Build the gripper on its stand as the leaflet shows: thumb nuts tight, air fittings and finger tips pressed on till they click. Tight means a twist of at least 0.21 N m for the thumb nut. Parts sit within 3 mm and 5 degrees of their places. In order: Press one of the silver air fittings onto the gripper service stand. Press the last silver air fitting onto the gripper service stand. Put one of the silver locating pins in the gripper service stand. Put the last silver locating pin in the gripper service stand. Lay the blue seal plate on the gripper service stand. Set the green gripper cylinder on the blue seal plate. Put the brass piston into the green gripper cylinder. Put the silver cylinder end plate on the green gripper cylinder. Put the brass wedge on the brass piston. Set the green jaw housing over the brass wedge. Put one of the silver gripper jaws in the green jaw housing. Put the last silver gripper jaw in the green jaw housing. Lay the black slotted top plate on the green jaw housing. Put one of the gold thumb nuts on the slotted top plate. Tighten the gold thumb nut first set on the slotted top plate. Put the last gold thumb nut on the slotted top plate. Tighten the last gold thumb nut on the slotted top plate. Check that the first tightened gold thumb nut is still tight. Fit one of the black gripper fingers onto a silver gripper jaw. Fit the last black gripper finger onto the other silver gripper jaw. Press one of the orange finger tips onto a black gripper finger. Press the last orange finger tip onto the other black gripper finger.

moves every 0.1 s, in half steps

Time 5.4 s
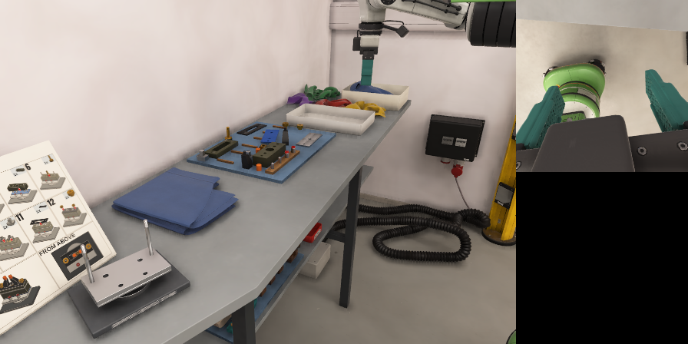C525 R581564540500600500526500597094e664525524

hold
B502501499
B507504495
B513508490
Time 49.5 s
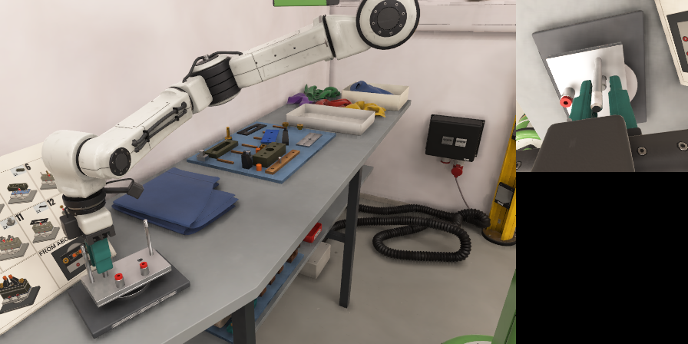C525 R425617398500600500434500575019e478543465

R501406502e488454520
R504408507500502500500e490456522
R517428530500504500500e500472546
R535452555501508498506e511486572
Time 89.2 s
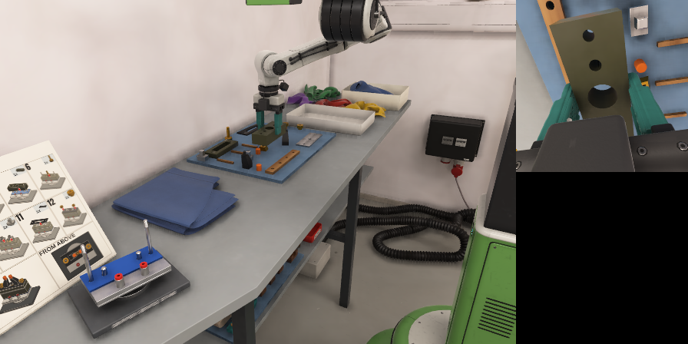C525 R509611566500600500412500547056e590525569

Re502496501
hold
hold
R498486493
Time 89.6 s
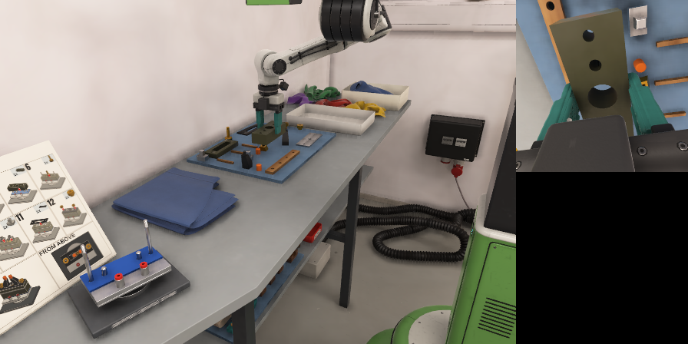C525 R508610565500600500412500547056e590525569

R490478483
R474472460500502500500
R459472437500504500500
R448476419500506500500
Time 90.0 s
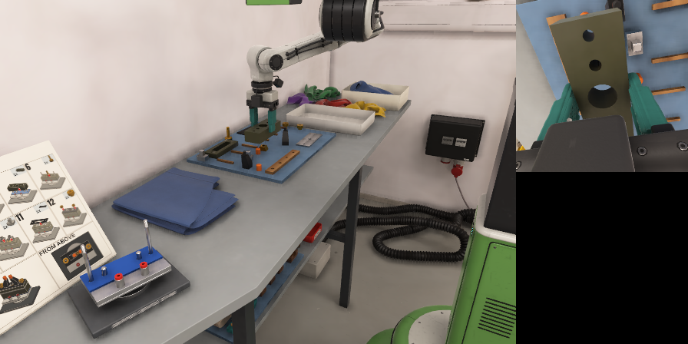C525 R502605555501600500413500549056e585525571

R444482410500506500500e424518520
R441484405499506502500e412522517
R441484405499506502500
R441484405500506500500
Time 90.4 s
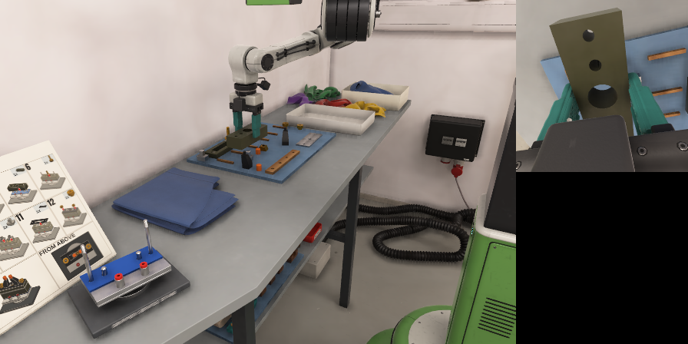C525 R489603536500600500416500554056e567530575

R444484403500506500500
R446482402500506500500
R449482401500506500500
R449484401500506500500
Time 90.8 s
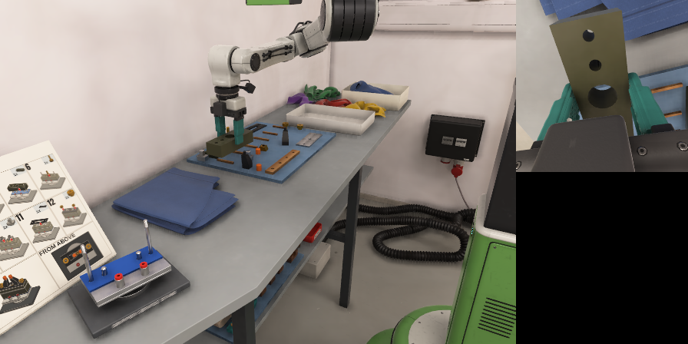C525 R478600515500600501418500558056e543536574

R453484400498506499500
R455484398498506501500
R456484397499506502500e386512454
R458484397500504500500e386508446
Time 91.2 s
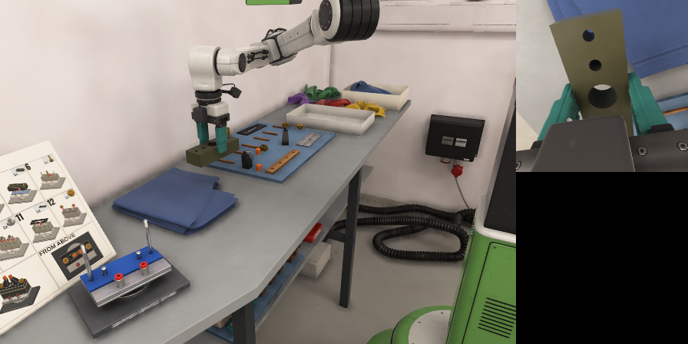C525 R468597493500600501421500561056e518541566

R458482397500504500500e392508439
R460484398500506500500e397508430
R460484396500506500500e404506426
R458484397499506502500e412502422
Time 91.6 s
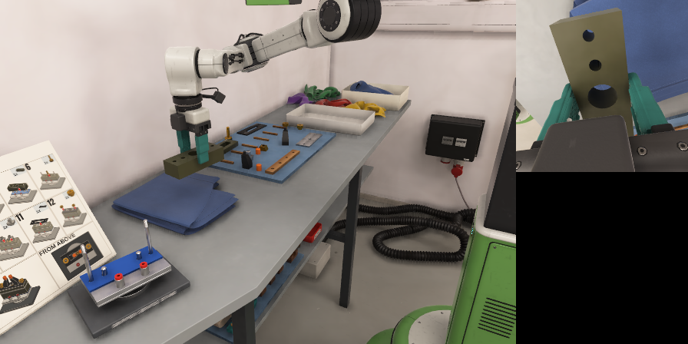C525 R459595471501600501424500565056e495543551

R458484397499506502500e419498417
R458486397500506500500e425496413
R458486397500506500500e432496409
R460488398499506502500e439492406
